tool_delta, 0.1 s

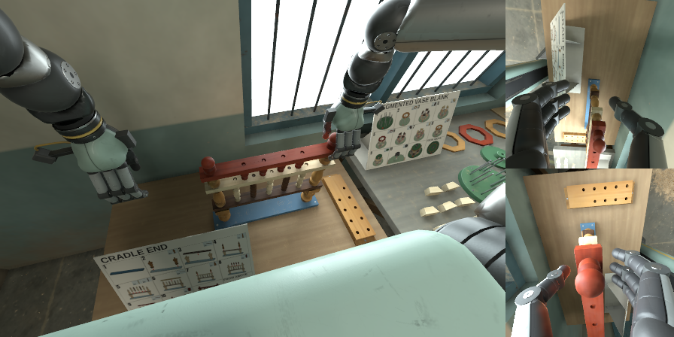R 239 436 394, 1 100 -2, 24 -2 -97, 61, tips 0 -40 145, 23 42 146, 0 39 147, -23 42 146. L -267 369 228, 0 100 0, -25 0 97, 60, tips 0 39 145, 23 -39 147, 0 -38 147, -23 -38 146. Base. Head -14 55. Camera 1547, 0 82 57, 100 0 0

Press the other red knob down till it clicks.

R501500522503500500501t500500500i500498500m500500500r500497500 L499500500500500500501t500500500i500500500m500500500r500500500 B500500500
